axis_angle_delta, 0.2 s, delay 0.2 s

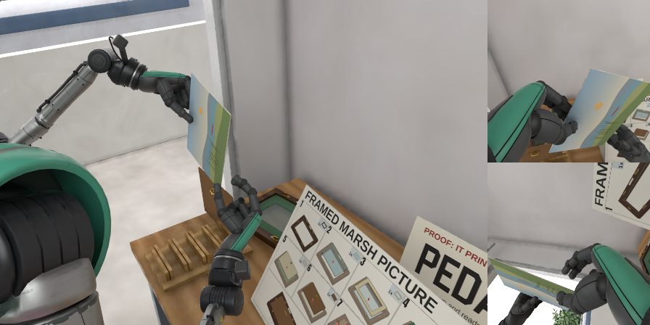R 435 -181 291, 38 65 66, 89 -46 -5, 28, tips 15 25 125, 24 68 125, 6 69 126, -10 40 66, -21 39 59. L 504 -63 404, -19 -62 -76, -89 43 -12, 0, tips 15 -39 124, 24 -52 126, 6 -50 125, -10 -43 56, -22 -42 51. Base. Camera -153 -583 714, 76 46 -46, 48 -87 -8

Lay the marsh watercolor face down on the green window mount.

right position: 1.2 1.5 5.0; rotation: -0.20 -0.98 0.00 1.0; gripper: 1.5; thumb: 0.0 0.8 0.0; index: 0.0 -0.5 0.0; middle: 0.0 -0.5 0.0; ring: 0.0 0.0 0.0; little: 0.0 0.0 0.0
left position: 0.0 0.0 0.0; thumb: 0.0 -1.4 -0.5; index: -0.2 0.6 -0.2; middle: 0.0 0.7 -0.4; ring: 0.0 0.0 0.0; little: 0.1 0.1 0.1
base: 0.0 0.0 0.0
